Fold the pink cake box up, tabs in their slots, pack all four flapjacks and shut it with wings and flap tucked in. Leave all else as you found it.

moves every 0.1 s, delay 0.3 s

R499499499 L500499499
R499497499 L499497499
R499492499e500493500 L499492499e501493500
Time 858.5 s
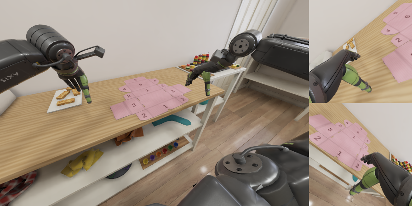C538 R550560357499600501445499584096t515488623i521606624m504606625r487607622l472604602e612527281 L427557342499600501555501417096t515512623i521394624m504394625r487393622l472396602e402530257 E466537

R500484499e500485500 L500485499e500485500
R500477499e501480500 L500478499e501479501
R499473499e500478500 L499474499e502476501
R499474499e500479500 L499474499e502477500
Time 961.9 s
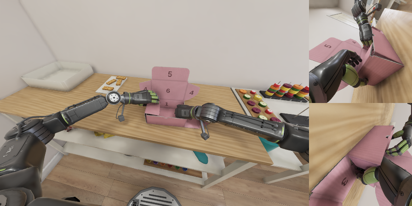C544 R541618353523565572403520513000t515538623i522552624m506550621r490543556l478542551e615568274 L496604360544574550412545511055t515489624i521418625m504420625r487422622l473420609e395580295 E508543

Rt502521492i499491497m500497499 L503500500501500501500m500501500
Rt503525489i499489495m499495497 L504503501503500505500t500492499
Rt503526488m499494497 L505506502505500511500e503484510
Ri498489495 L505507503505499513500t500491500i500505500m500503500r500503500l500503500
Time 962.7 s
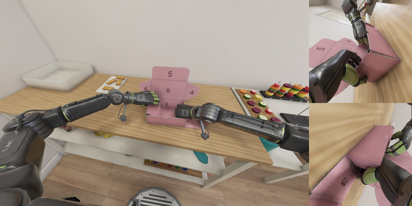C544 R541618353523565573403520513000t516538623i523552624m505549621r490543556l478542551e615568274 L496607361529576558404526513043t515482624i521424625m504424625r488426622l473424609e396574299 E508543

L500507502504500511500t501489498i500506499m500505499r500504500l500504500
L500505502503500509500t501490498i500506499r500503500l500503500
L500505502503500508500t501490499i500506499m500503500r500502500l500502500
L500505502503500508500t502490498i500506499m500503500r500502500l500502500
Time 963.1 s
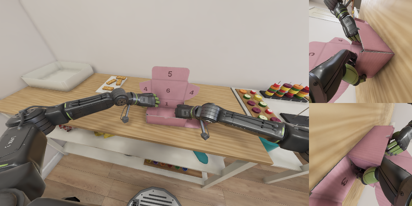C544 R541618353523565573403520513000t516538623i523552624m505549622r490543556l478542551e615568274 L495609362516576563401510513032t515476623i521429625m504429624r488430622l473428609e398572301 E508543

L500505502503500508500t502489498i500506499m500504500r500502500l500503500
L500505502503500508500t502489498i500507499m500504500r500503500
L499505502503500508500t502488498i500508499l500503500
L498505502503500507500t502487496i499509498m500503499r500503500l500503500
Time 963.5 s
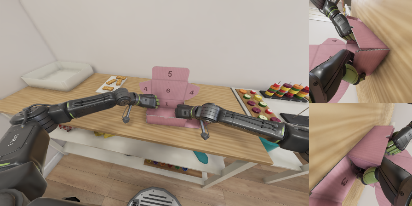C544 R541618353523565573403520513000t516538623i523552624m505549622r490543556l478542551e615568274 L494611362507574567401498513023t515471623i521433624m504433624r488433622l473431609e400571303 E508543

L498506503502500506500t502486496i499511498m500504499r500503500
L497506504500500498500t502485495i499512497l500502500
L495505505499500489500t502485496i500513497m500503500
L495505505499500490500t503483494i500514496m500503499r500501500l500502500
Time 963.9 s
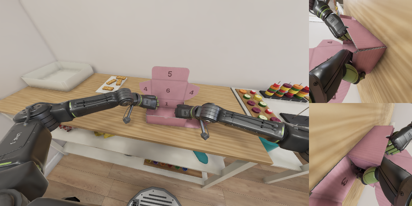C544 R541618353523565573403520513000t516538623i523552624m505549622r490543556l478542551e614568275 L493611363501571571402488513018t515468623i520433624m504437624r488437622l473435609e401571304 E508543

R504514499 L497504505499499496500t504483495i500515496m500505499r500501500
R504508499 L499506505t504483494i499516495m500507497r500502500
R505501499 L499508504t504482494i499517495l500501500
R504499499 L499511503t505481493i499517495m501507497l499502500
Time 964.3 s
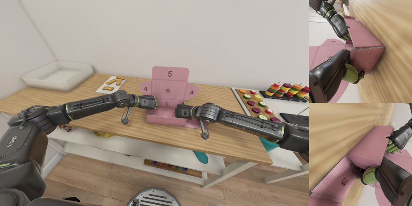C544 R541618354523565573403520513000t516538623i523552624m505549622r490543556l478542551e614568275 L493611363509571570401500514015t514465622i521434625m504437624r488438622l473437609e398572301 E508543

L498513502500500502500
L499514501500500503500t507481493i500512496m500505499r500501500
L499515501499500503500
L500516500
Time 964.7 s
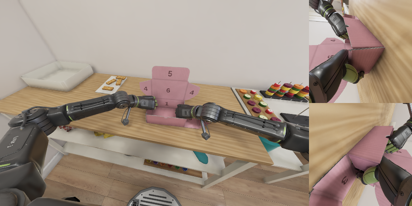C544 R542617353524565572403521513000t516538623i524553625m505549622r490543556l478542551e615567274 L492613363509571570401499513008t512464622i520441623m505441622r488440622l472438609e398573300 E508543

L499517499t505479492i500508498m500503500r500502500l500502500
L499518499
L499519499r500502500
Li499508497m501503499
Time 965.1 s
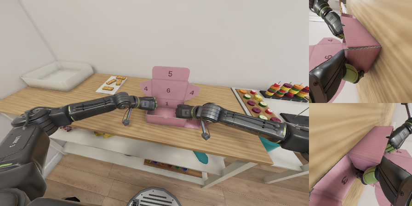C544 R542617353524565572403521513000t516538623i524553625m505549622r490543556l478542551e615568274 L492615364507571570401497513004t513463622i521444623m504443623r488441622l472439609e399574301 E508543

Lt506479492
L499518500501501501500
Lm500503499
hold
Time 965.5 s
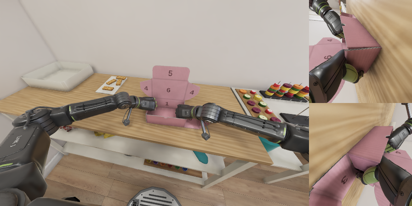C544 R542617353524564573403521513000t516538623i524553625m505549622r490543556l478542551e615568274 L492615364507572569401497512004t511463622i520444623m505443623r488442622l472441609e399574302 E508543

hold
L499519500t506481493i500506498m500502499
L499522500t506485495i500504499m500501500
L499524500t506488496i500502499
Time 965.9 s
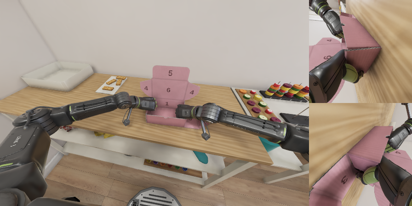C544 R542617353524564573403521513000t516538623i524553625m505549622r490543556l478542551e615568274 L492615364506572569401497512004t511463622i520444623m504443623r488442622l472441609e399574302 E508543

L499524500t506490497m500500501
L498524500t505491498i501500500m500499500
Lt505491498m500499500
Lt505492498i500499501
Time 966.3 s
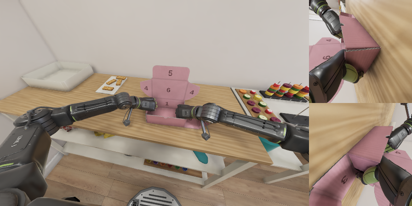C544 R542617353524564573403521514000t516538623i524553625m505549622r490543556l478542551e615568274 L493616364506573569401497512006t511465622i520444623m504443624r488443622l472441609e400574302 E508543

hold
L497521501504501501500t504492498m500499500
R500499501500500500500 L497519501506501504500t504492498
R500498501 L497517501507501506500i500499500
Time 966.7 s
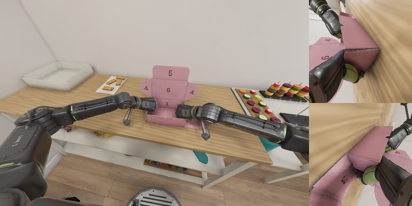C544 R542617353524564573403521513000t516538623i524553625m505549622r490543556l478542551e615568274 L493617363506574567401496512008t512466623i520443624m504442624r488443622l472441609e400574302 E508543

L497516501506501504500t504493498
L497516501
Rt502525489m500493496
R500500501500500500500 L500500500500500500500
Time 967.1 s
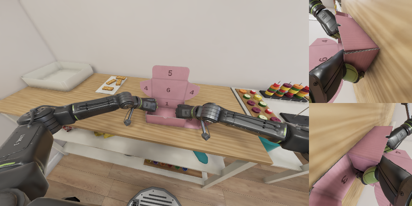C544 R542617352524564573403521514000t516539623i524553625m505549622r490543556l478542551e614568274 L493617363501573569401490512009t513466623i520442624m504441624r488443622l472441609e401574303 E508543

hold
R500500500 Lt502493499i500501500m500501501r500501500l500501500
Lt501494499
Lm500501500
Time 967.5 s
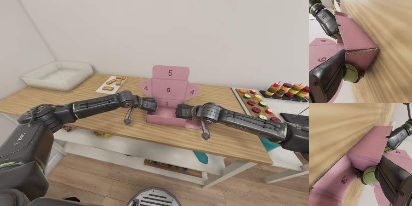C544 R542617352524565572403521514000t516538623i524553625m506549622r490543556l478542551e615567273 L493617363500574567401489512008t515464623i520442624m504441624r488443622l472441609e402573303 E508543

Lt501493498i500503499m500502499r500502500l500502500
R499499499 L497507498503501500500
R498498497t501522491m499494497 L495514497506502500500m500501500r500502499
R498498497501499499500t500510497i499495498m500497499 L494516497506502501500i500502500r500503499
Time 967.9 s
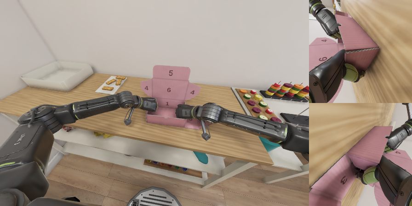C544 R542617352524565572403520514000t516538623i524553625m506549622r490543556l478542551e615568273 L493617363500573568401489512007t515464623i520442624m504442624r488443622l472442609e401573303 E508543

R499499499t500499500i500501500m500501500 L494516497
Rt500498500i500503500m501503500
Rt500496500i500504500m500505500 L494516498
Rt499495500i500507500m500508501r500498502l500499501
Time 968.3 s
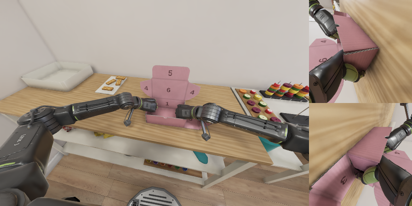C544 R541617352524564573403521513000t516537624i524553625m506550623r490543556l478542551e614568273 L492617363500571570402488513007t515464623i520442625m504442625r487444622l472443609e401574303 E508543

Rt499494500i500506500m500508502r500499504l501498505
Rt499495500m500507502r500497505l500498504
Rt499495501i500504501m500506502r500499506l501498504
R500493500499500503500t499483500i500515501m500516501l501498503
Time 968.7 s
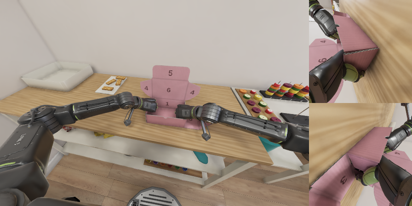C544 R542617352524564573403521513012t516531624i524560625m506558623r490541558l478541552e614567273 L492617363500572570402488513007t515464623i520442625m504442625r487445622l472443609e401574303 E508543

R501484500497500507500t499468498i500526500m500526500r500501503l501499503
R502475500495500510500t500460497i500535499m500530501r500500502
R504471498493500512500t500472498i500531499m500531500r500500502
R507469497492500513500t500488499l500500501
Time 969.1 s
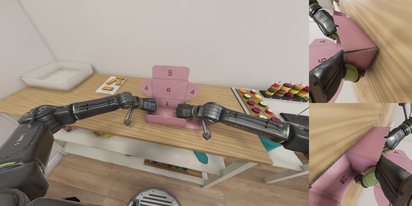C544 R542614352521567572402517513047t515514625i524575626m506575625r490540564l479538557e616566272 L493617363501572570402488513007t515464623i520442625m504442625r487445622l472443609e401574303 E508543

R509469496491500513500i500507499
R510470495490500512500l500500501
R509471495489500511500
R507477495490500510500
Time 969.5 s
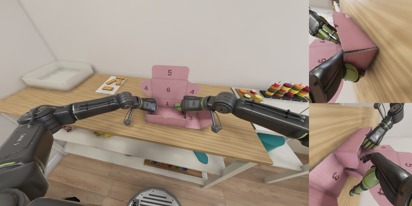C544 R545602350508577563401500512096t515487623i524606624m506605625r490540566l479539559e620559268 L492617363501572569402488513007t515464623i520442625m504442625r487445622l472443609e401574303 E508543

R505482496493500508500
R502490498496500504500
R500496499
hold
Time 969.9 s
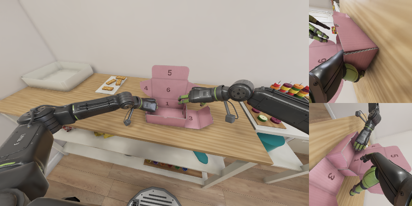C544 R548592348495585553402487513096t515487623i524606624m506606625r490540566l479539559e622557264 L492617363501572569402488513007t515464623i520442625m504442625r487445622l472443609e401573303 E508543

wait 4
R497499499
hold
R498499499
hold
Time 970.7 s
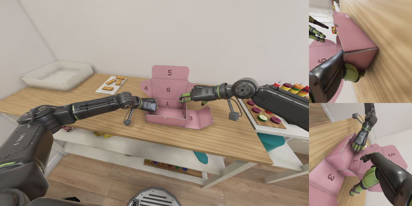C544 R548591348495585552402486513096t515487623i524606624m506606625r490540566l479539559e622556264 L492617363501572569402488513007t515464623i520442625m504442625r487445622l472443609e401573303 E508543

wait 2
Ri499500500r500499502
Ri498500500r499499519l501497507
Ri498500500m499500500r497517545l500504532
Ri498500500m498500500r496551552l496532547
Rr498564534l492563534
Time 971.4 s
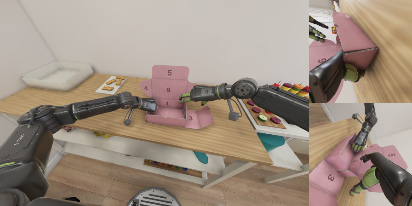C544 R548591348495585552402486513096t515487623i523606624m506606625r490539568l479538560e622556264 L492617363501572569402488513007t515464623i520442625m504442625r487445622l472443609e401573303 E508543

Rr500544510l493558511
Rr501522498l497531496
Rr500509498l500510496
R501499499499499501500t500508501i500488501m500492500r500494499l501495503
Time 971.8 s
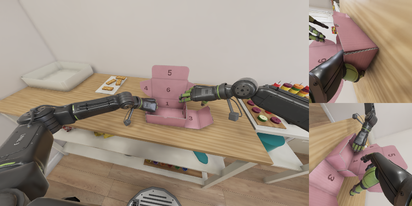C544 R548591348495585552402486513096t515487623i521606624m504606625r487598623l472592608e622556264 L492617363501572569402488513007t515464623i520442625m504442625r487445622l472443609e401573303 E508543

R508498499496499504500t500512501i500484501m500488500r500489500l501495502 L494514498
R516498498493499507500t500515501i500486500m500488500r500488500l500493503 L494513499
R523498497491498510500t500513500i500495500m500488500r500489500l500493503
R528499496489497512500t500506500i500495500m500495500r500495500e504506492
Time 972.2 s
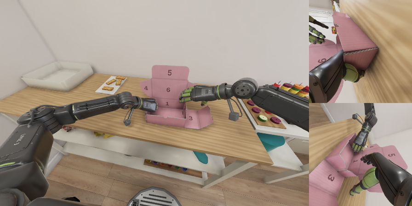C544 R549591347493586551402485513093t515492624i521598625m504601625r488600622l472597606e622557263 L492617363501572569402488514007t515464623i520442625m504442625r487445622l472443609e401573303 E508543

R531499497488497513500t500504500m500495500r500495500
R529501498488497513500t500505500m500499500r500498500
R526506498489497511500t500501500m500499500r500499500l500501500
R523511499491498509500m500498500
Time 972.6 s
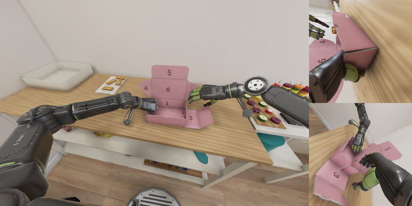C544 R559591346478590537405471513067t515506624i521587625m504589625r488588622l472589609e624560260 L492617363501572570402488514007t515464623i521442625m504442625r487445622l472443609e400573303 E508543

R519515500494498507500t500499500
R514515501496499505500l500502499
R507509501497499502500
hold
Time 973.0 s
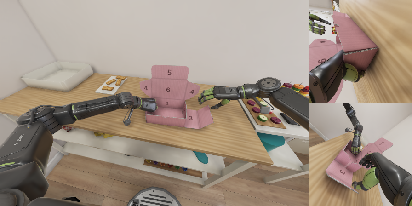C544 R570594345462590523410458515064t515508624i521586625m504587625r488587622l472589609e623565260 L492617363501572570402488514007t515464623i521442625m504442625r487445622l472443609e400573303 E508543

R498499500500500500500l499503499
R498499499l499503499
hold
R498503500
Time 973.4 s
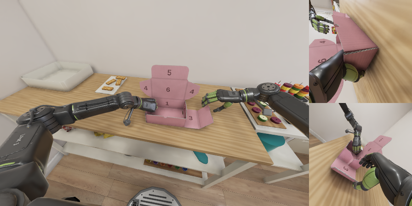C544 R573598345458589520412455515063t515508624i521586625m504586625r488587622l473587610e622566261 L492617363501572570402488514007t515464623i521442625m504442625r487445622l472443609e400573303 E508543

R495515500
R489527501500501501500e497510502
R477532503501501503500e494515506
R468530505e491516510
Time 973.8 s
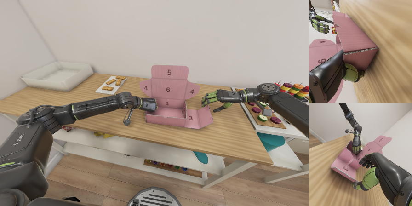C544 R573599345458589520412455515063t515508624i521586625m504586625r488587622l473588610e622567261 L492617363501572570402488514007t515464623i521442625m504442625r487445622l472443609e400573303 E508543

R472522504500500501500
R481513503
R485505502
R487499501
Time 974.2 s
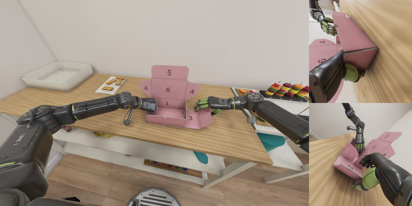C544 R563612346456587521413453515063t515508624i521586625m504586625r488587622l473588610e619573264 L492617363501572570402488514007t515464623i521442625m504442625r487445622l472443609e400573303 E508543

R490492501501500501500
R492486501501499502500t501505501
R491479501500500503500t502508501
R489476501500500503500t502509501
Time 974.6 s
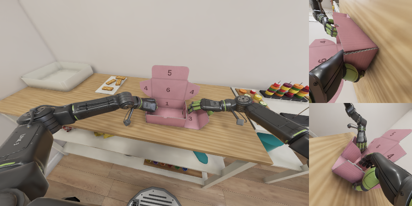C544 R558614347456587521413453515068t514503624i521586625m504586625r488587622l473588610e618574265 L492617363500572570402488513007t515464623i521442625m504442625r487445622l472443609e400573303 E508543

R486475501t502512501e501491502
R482475501501499503500t502513501e499491506
R479477502t503514500
R485483501500500503500t502505500i500498500m500499500r500498500l500499500
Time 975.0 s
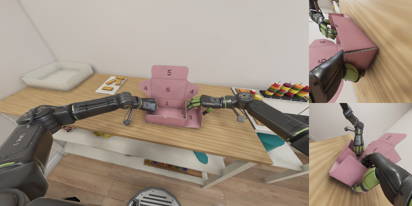C544 R555606348453586521415450515071t514500624i521586625m504586625r488587622l473588610e618571266 L492617363501572570402488513007t515464623i521442625m504442625r487445622l472443609e400573303 E508543

R509492498500500501500t501509500i500493500m500496499 L496513499505501499500
R533498494500500499500t501509500i500491500m500494499r500495500l500497499
R547496492499500497500t500508500m500495500r500491500l499494499
R550494492499500496500t500505500i500495500m500495500r500494500l499496499e510489487
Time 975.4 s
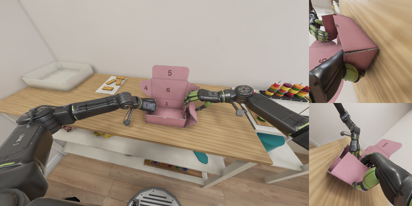C544 R550598349451584522416447514062t515508624i521585625m504585625r488586622l473585610e619569267 L492617363500572570402488513007t515464623i521443625m504443625r487445622l472443609e400574303 E508543

R550495492499500495500t500505499i500495499m500495500e509487488
R544501492499500494500t500499500i500501500m500499500
R530511495t499498500
R516516497
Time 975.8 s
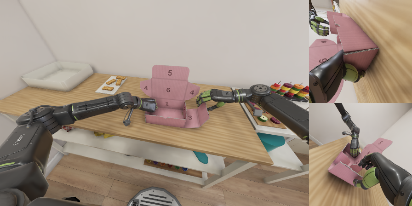C544 R571597345455587521414452515046t516517624i521576625m504579625r488578622l472580610e623566261 L492617363501572570402488513007t515464623i521443625m504443625r487445622l472443609e400573303 E508543

R506511499
hold
hold
hold
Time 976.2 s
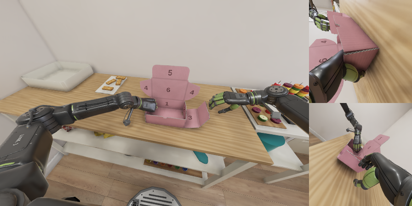C544 R583601343458589520412455515047t515516624i521577625m504578625r488578622l472580610e624566259 L492617363501572570402488514007t515464623i521443625m504443625r487445622l472443609e400573303 E508543

hold
R483505499500501503500
R467510500501501506500
R461509502501501507500
R464507505502500508500
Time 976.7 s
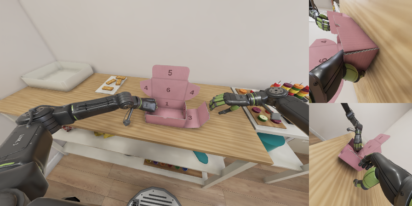C544 R582602343458589521412455515047t515516624i521577625m504578625r488578622l472580610e624567259 L492617363501572570402488514007t515464623i521443625m504443625r487445622l472443609e400573303 E508543

R470513505502500511500e489528504
R476520504502500511500t500499500i500502500r500501500l500501500e486536502
R480518503502500508500e486532502
R482510503501500505500t500498500i500504500m500502500r500502500l500502500e489522502
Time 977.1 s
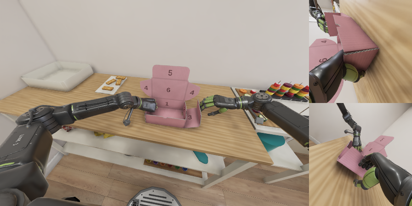C544 R567606345448582523418445515047t515516624i521577625m504578625r488578622l472580610e621576261 L492617363501572570402488514007t515464623i521443625m504443625r487445622l472443609e400573303 E508543

R485504502500500503500i500504501e492514502
R490495502501501503500e496509500
R492488501504503503500i500502500e500507494
R492485501506505502500i500501500e503505490
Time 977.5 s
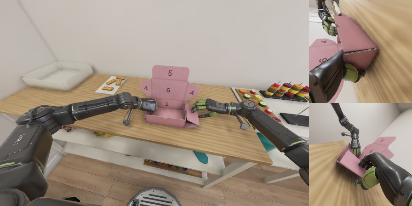C544 R558612346439575524425435514050t515514624i521579625m504579625r488580622l472581610e616586261 L492617363501572570402488514007t515464623i521443625m504443625r487445622l472443609e400573303 E508543

R491484501507506502500
R489484502508506503500i500499500
R486485503508507502500t500502500i501500500r500496500l500497500
R483486504507507499500t500508500i500496500m500499500l500496500
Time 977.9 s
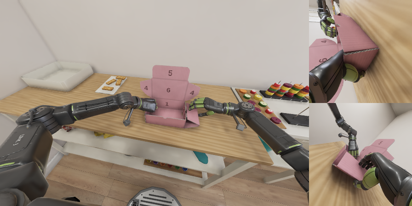C544 R555607347437571532429431513053t515513624i521582625m504580625r488580622l472582610e617588258 L492617363501572570402488514007t515464623i521443625m504443625r487445622l472443609e400573303 E508543

R481489505506506497500t501515499i500493500m500497500
R479491506505506495500t501517498i499492499m500496500
R478495506505506492500t500508499i500497500m500498500
R480498505506506490500t499505499i500497500m500497500r500495500l500496500
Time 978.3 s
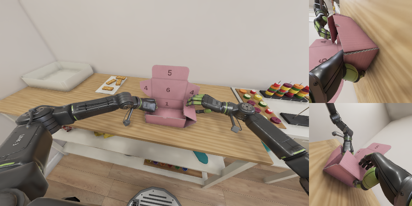C544 R549600349442567546430430513047t516517624i521579626m504579625r488577622l472578610e617589256 L492617363502572570402489514007t515464623i521443625m504443625r487445622l472443609e400573303 E508543

R485501503505505490500t499499500i501500500m500499500r500498500l500498500
R490503502503504491500t499493501i500503500m500502500r500503500l500503500e504484506
R492506502502503491500t500489501i500507500m500506500r500508500l500508500
R493507503502502490500t500491500 Lr500501499
